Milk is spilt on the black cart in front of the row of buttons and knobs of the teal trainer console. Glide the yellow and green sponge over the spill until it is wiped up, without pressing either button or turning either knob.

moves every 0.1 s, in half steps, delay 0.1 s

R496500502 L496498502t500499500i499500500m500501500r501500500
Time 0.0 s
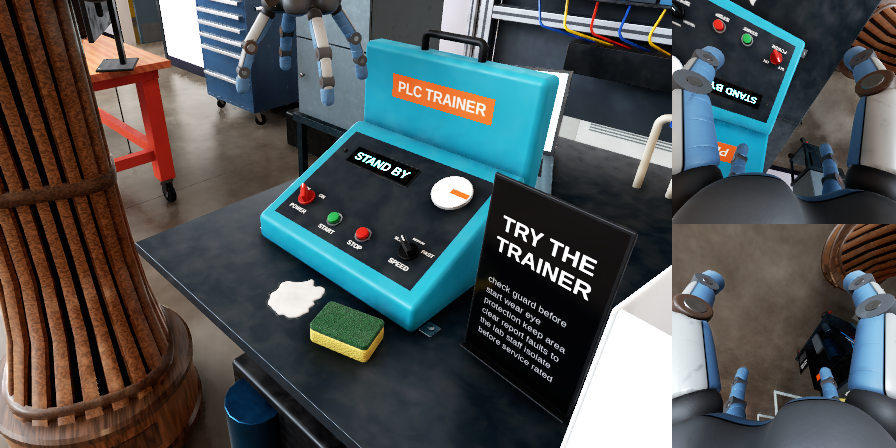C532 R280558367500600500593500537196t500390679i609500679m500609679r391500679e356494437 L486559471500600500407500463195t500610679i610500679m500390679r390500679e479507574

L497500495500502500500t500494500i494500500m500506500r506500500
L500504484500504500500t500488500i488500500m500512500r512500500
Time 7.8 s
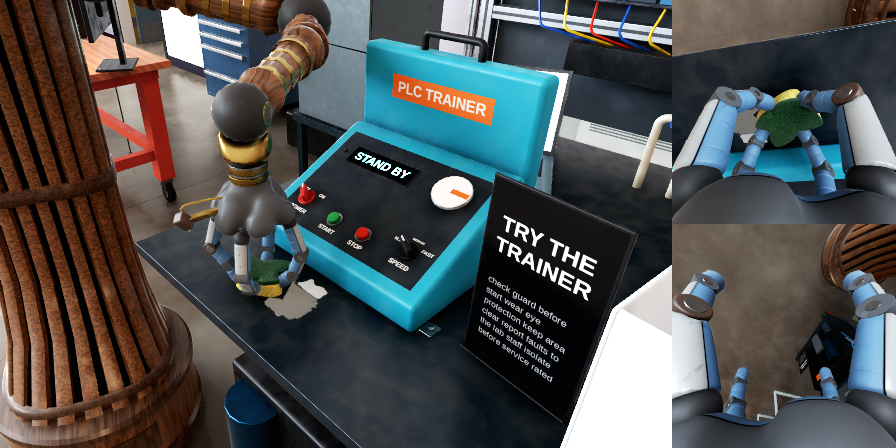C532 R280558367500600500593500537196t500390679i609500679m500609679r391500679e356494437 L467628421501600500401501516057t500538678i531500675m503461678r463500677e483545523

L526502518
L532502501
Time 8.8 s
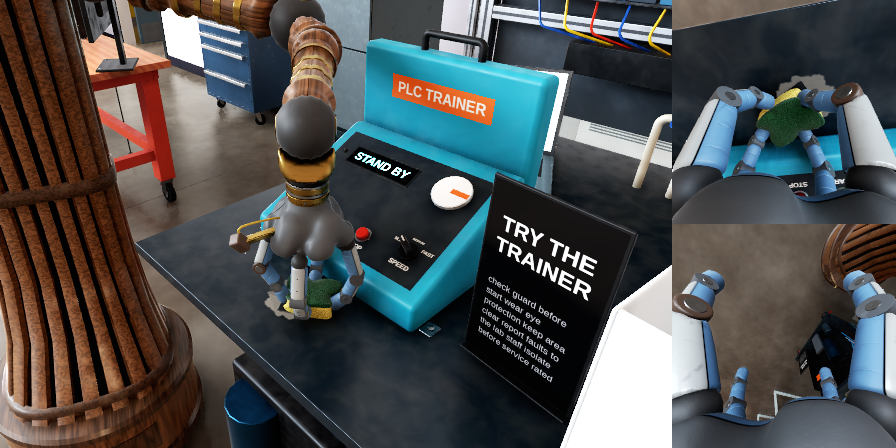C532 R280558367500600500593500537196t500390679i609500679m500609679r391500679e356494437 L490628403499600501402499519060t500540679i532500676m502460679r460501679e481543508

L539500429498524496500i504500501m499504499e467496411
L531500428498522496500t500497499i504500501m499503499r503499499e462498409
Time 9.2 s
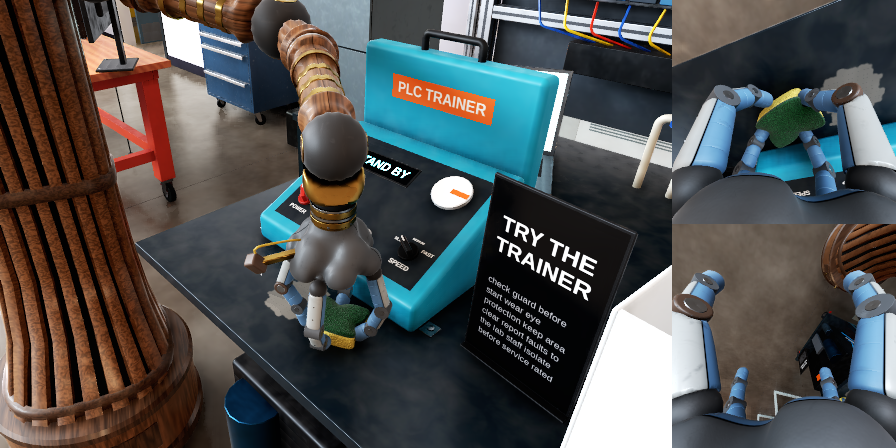C532 R280558367500600500593500537196t500390679i609500679m500609679r391500679e356494437 L498628388499600501406499535063t500541679i536500677m501458679r458500679e474541490

L506498474498510496500t500493497i496500499m499509497r509500497
Lt500490497i492500498m499513496r512500497
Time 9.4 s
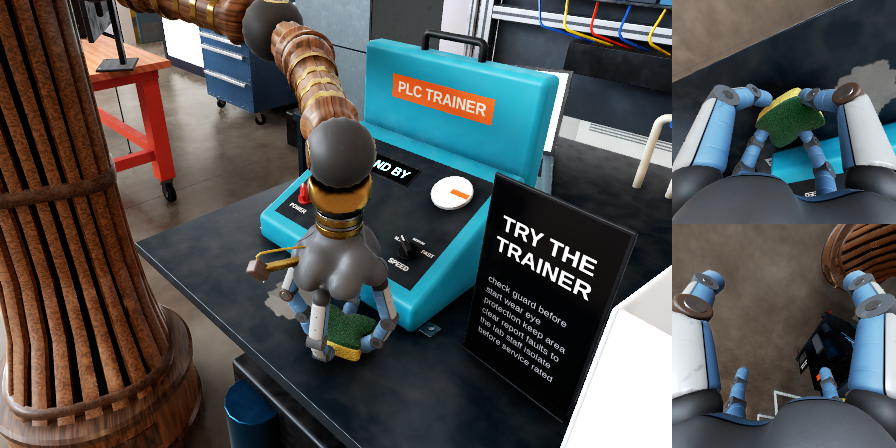C532 R280558367500600500593500537196t500390679i609500679m500609679r391500679e356494437 L500628384499600501408499539064t500541680i537500678m501457679r458500679e471541484

Li492500497m498514495r513500496
L497500499t500490497r512500496
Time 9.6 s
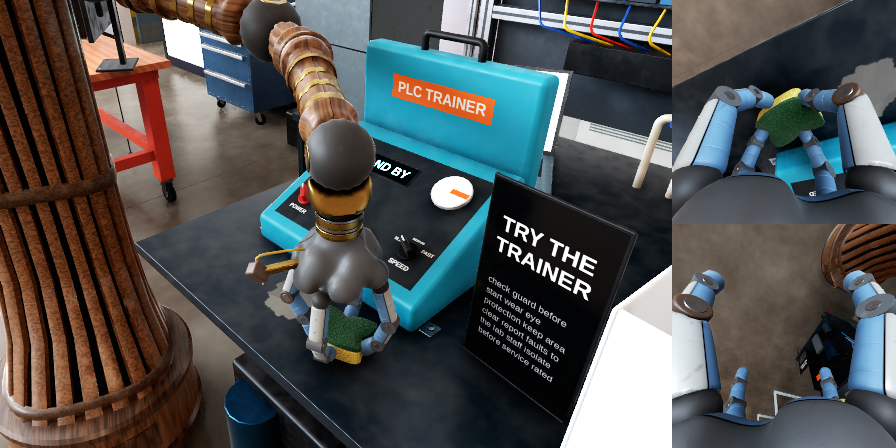C532 R280558367500600500593500537196t500390679i609500679m500609679r391500679e356494437 L500628383500600501408500540061t500540679i532500677m502459679r460500678e470541483

Lt500493498i498500499m498510497r509500497
Lt500495498i501500500m498507498r506500498
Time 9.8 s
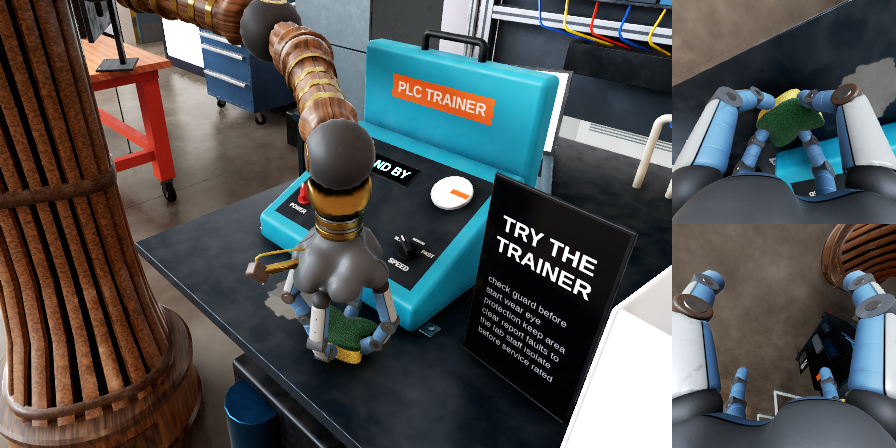C532 R280558367500600500593500537196t500390679i609500679m500609679r391500679e356494437 L500628383500600500408500540058t500538679i531500676m502461678r461500678e471541483

Lt500496499i503500501m498505499r504500499
Lt500499499i505500501m498503499r502500499
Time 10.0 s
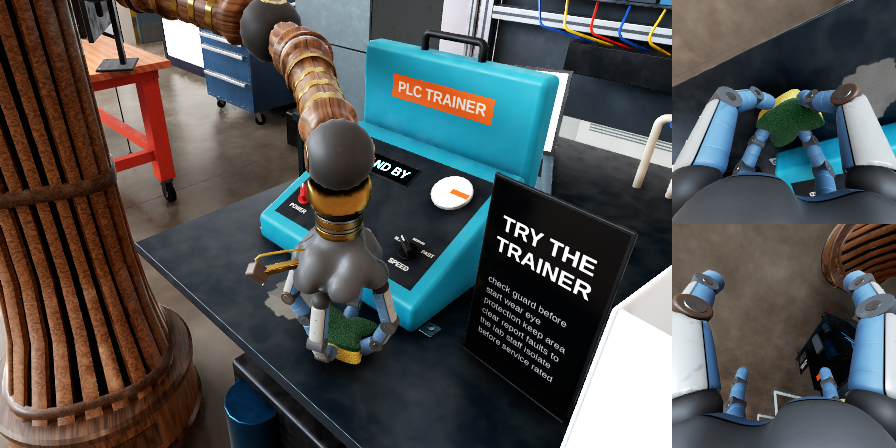C532 R280558367500600500593500537196t500390679i609500679m500609679r391500679e356494437 L500628383500600500408500540059t500539679i532500676m502460678r461500678e470541483

Lt500508500i514500502m498493500r492500500
Lt500519500i525500502m498482500r481500500
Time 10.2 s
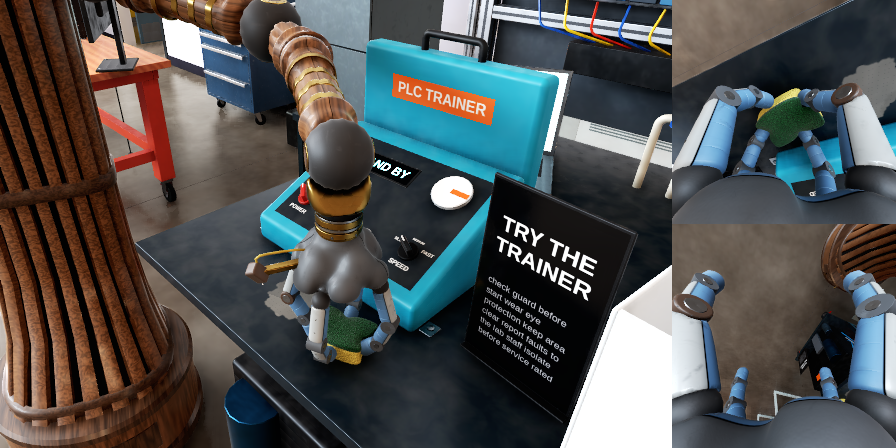C532 R280558367500600500593500537196t500390679i609500679m500609679r391500679e356494437 L500628383501600500408500540063t500541679i535500677m502459679r459500679e470541483

Lt500520500i526500502m498480500r480500501
Lt500517499m498482500r482499500
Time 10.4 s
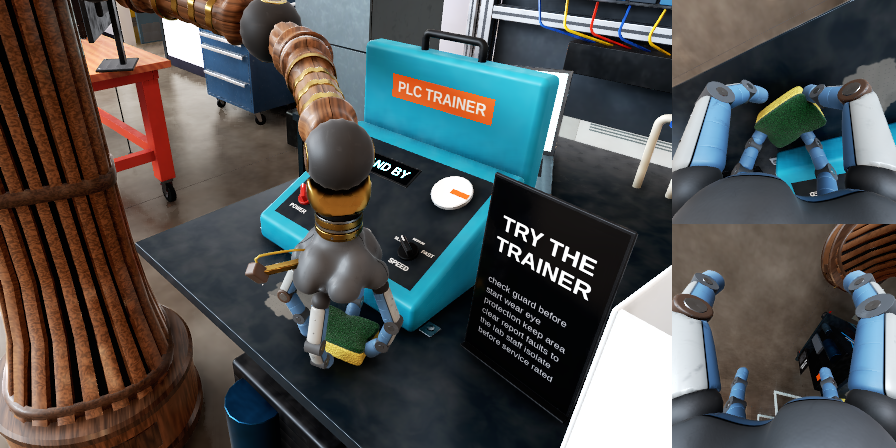C532 R280558367500600500593500537196t500390679i609500679m500609679r391500679e356494437 L500628383501600500408500540085t500553679i549500679m501448679r448500679e470541483

Lt500509499m500490500r490499500
L496494502t500502500m500497500r497500500
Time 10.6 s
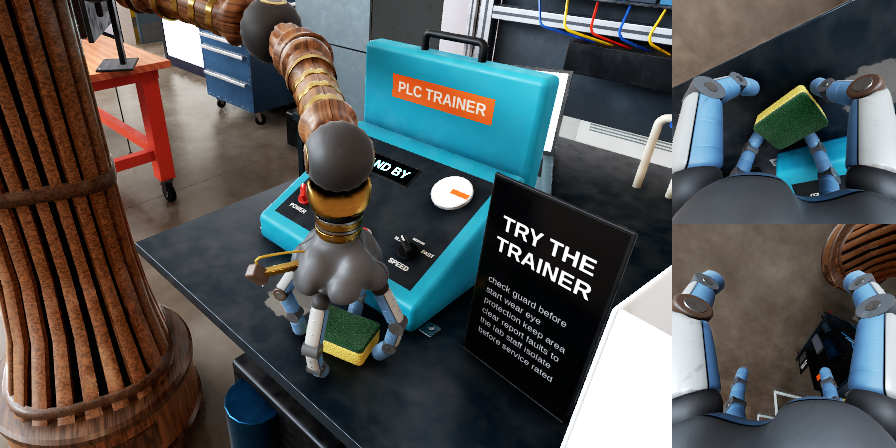C532 R280558367500600500593500537196t500390679i609500679m500609679r391500679e356494437 L500628383500600500409500540108t500564679i561500679m500436679r436500679e470541483

Lt500499500
L496488502t500498500
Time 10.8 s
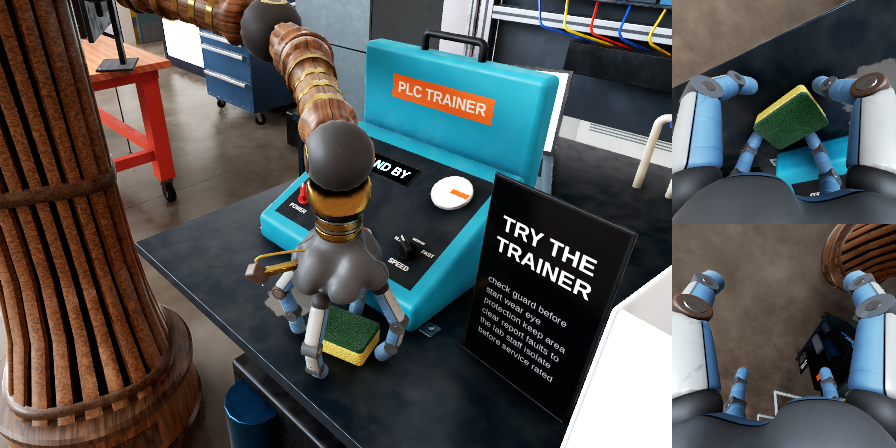C532 R280558367500600500593500537196t500390679i609500679m500609679r391500679e356494437 L500628383501600500409500540109t500564679i562500679m500436679r436500679e471541483

L496474502m500501500r501500500
L496450500
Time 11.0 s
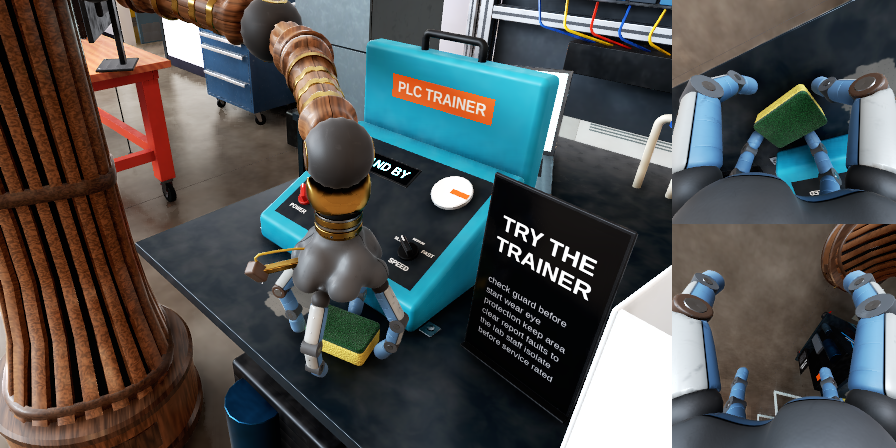C532 R280558367500600500593500537196t500390679i609500679m500609679r391500679e356494437 L500627383501600500409500540107t500563679i562500679m500436679r436500679e471541483

L493426499
L481412494e500456487
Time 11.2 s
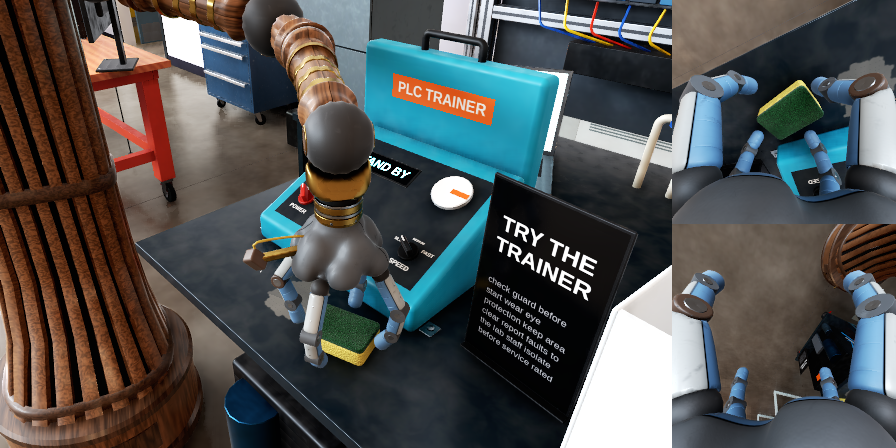C532 R280558367500600500593500537196t500390679i609500679m500609679r391500679e356494437 L500621383501600500409501540107t500563679i562500679m500436679r437500679e471539484

L465414482e493452479
L446426472501500502500
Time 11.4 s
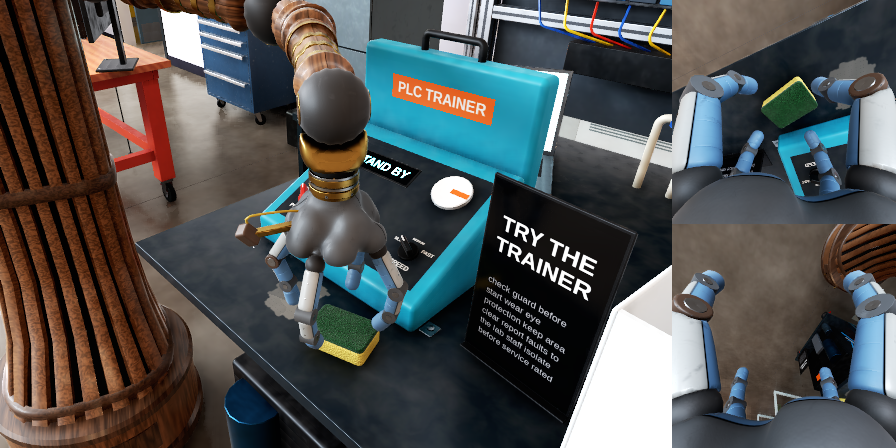C532 R280558367500600500593500537196t500390679i609500679m500609679r391500679e356494437 L497609381501600500409501540107t500563679i562500679m500437679r437500679e472531483

L435442465
L435458465
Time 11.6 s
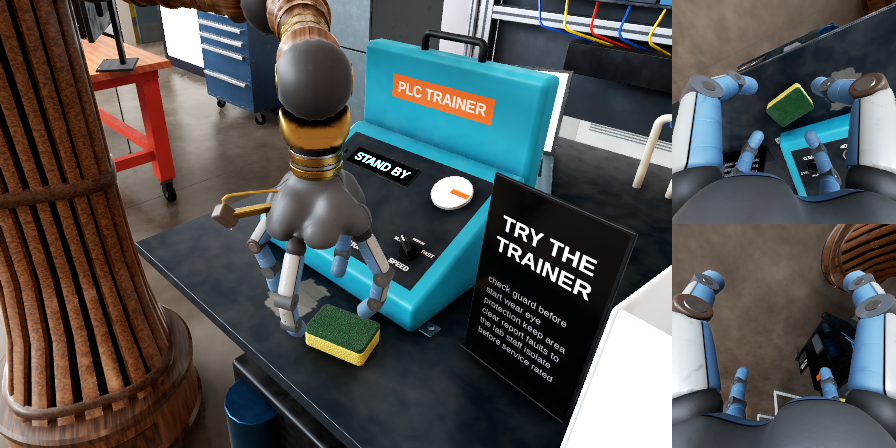C532 R280558367500600500593500537196t500390679i609500679m500609679r391500679e356494437 L492604378500600500408500540107t500563679i562500679m500437679r437500679e472529482

L442470468
L450478475
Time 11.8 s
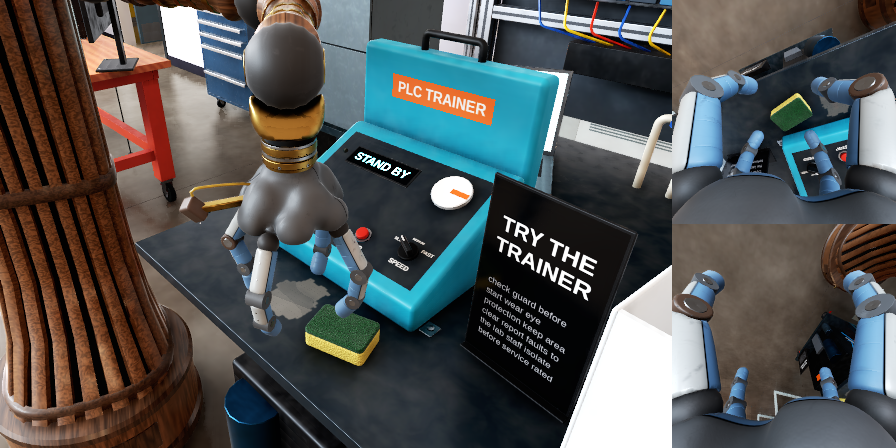C532 R280558366500600500593500537196t500390679i609500679m500609679r391500679e356494437 L484599373500600500408500540107t500563679i562500679m500437679r437500679e469527477

L457484480e480494472
L469488485e482494476
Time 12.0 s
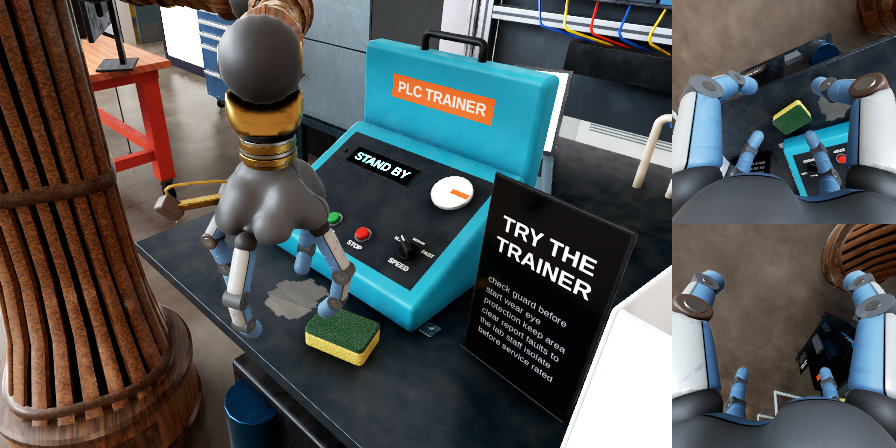C532 R280558367500600500593500537196t500390679i609500679m500609679r391500679e356494437 L479598371500600500408500540107t500563679i562500679m500437679r437500679e468526475

L479492491e486496483
L487496498
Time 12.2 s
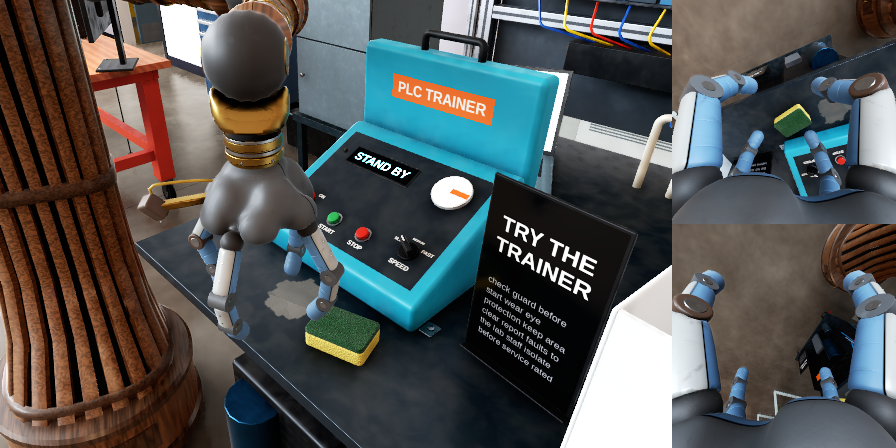C532 R280558367500600500593500537196t500390679i609500679m500609679r391500679e356494437 L477597370500600500408500540107t500563679i562500679m500437679r437500679e467525475

hold
hold
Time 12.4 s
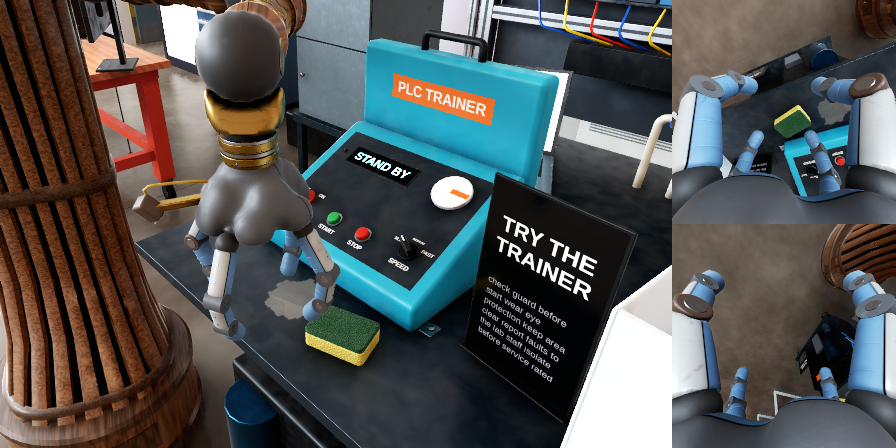C532 R280558367500600500593500537196t500390679i609500679m500609679r391500679e356494437 L477597369500600500408500540107t500563679i562500679m500437679r437500679e467525474

hold
L496498502
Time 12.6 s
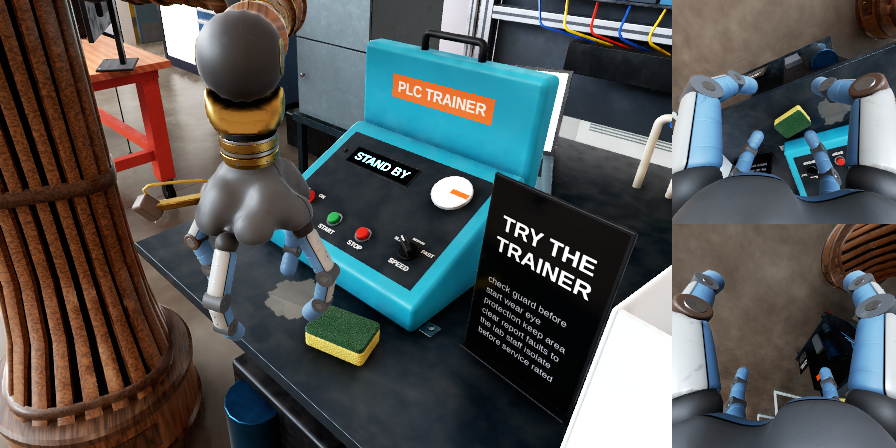C532 R280558367500600500593500537196t500390679i609500679m500609679r391500679e356494437 L477597369500600500408500540107t500563679i562500679m500437679r437500679e467525474

hold
hold
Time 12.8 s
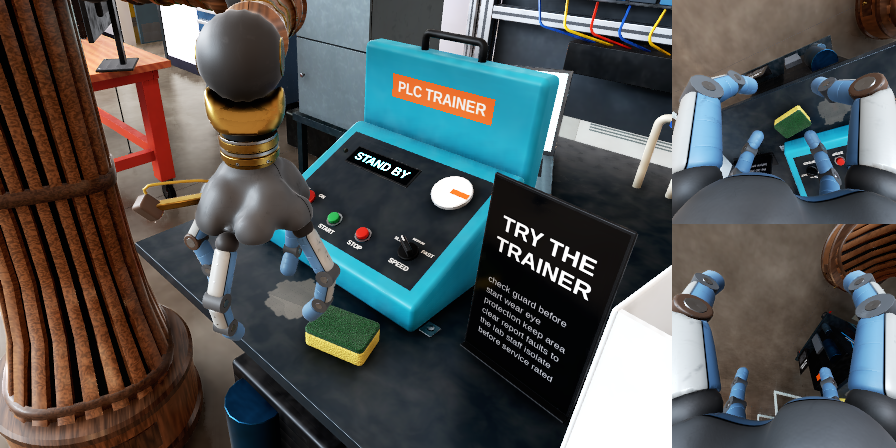C532 R280558367500600500593500537196t500390679i609500679m500609679r391500679e356494437 L477597369500600500408500540107t500563679i562500679m500437679r437500679e467525474

hold
hold
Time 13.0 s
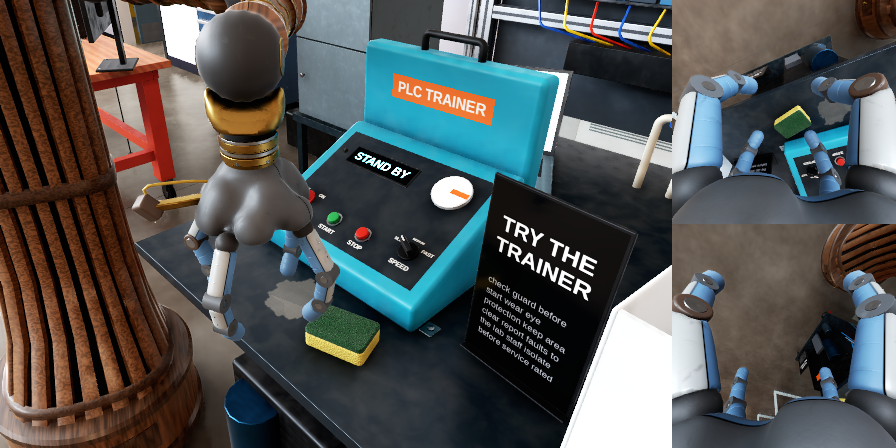C532 R280558367500600500593500537196t500390679i609500679m500609679r391500679e356494437 L477597369500600500408500540107t500563679i562500679m500437679r437500679e467525474

hold
hold
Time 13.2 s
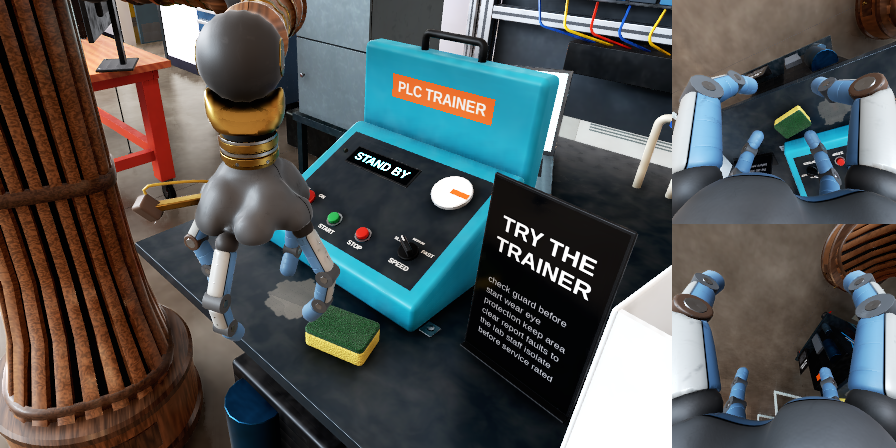C532 R280558367500600500593500537196t500390679i609500679m500609679r391500679e356494437 L477597369500600500408500540107t500563679i562500679m500437679r437500679e467525474

hold
hold
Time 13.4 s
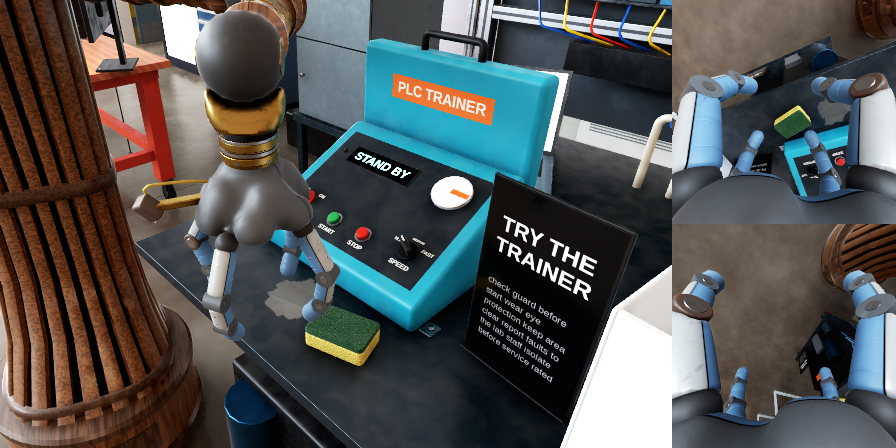C532 R280558367500600500593500537196t500390679i609500679m500609679r391500679e356494437 L477597369500600500408500540107t500563679i562500679m500437679r437500679e467525474

hold
hold
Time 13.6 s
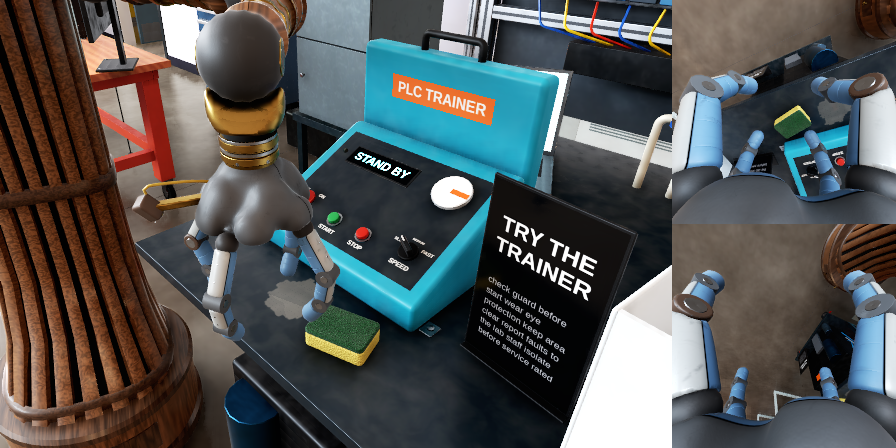C532 R280558367500600500593500537196t500390679i609500679m500609679r391500679e356494437 L477597369500600500408500540107t500563679i562500679m500437679r437500679e467525474

hold
hold
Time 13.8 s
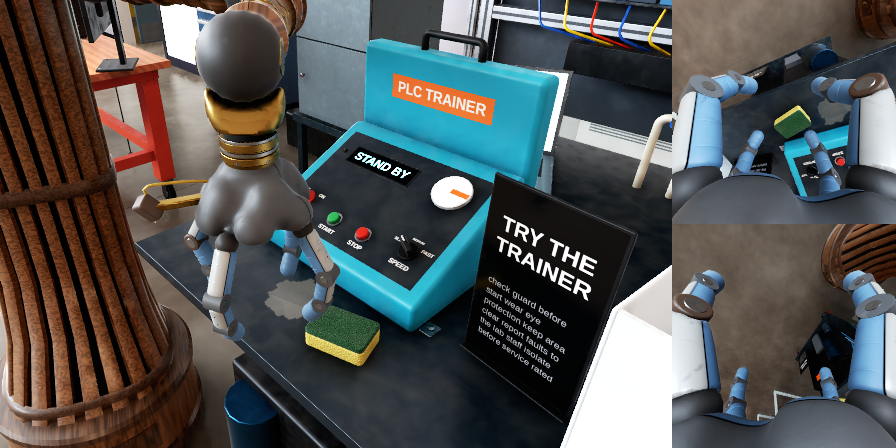C532 R280558367500600500593500537196t500390679i609500679m500609679r391500679e356494437 L477597369500600500408500540107t500563679i562500679m500437679r437500679e467525474

done
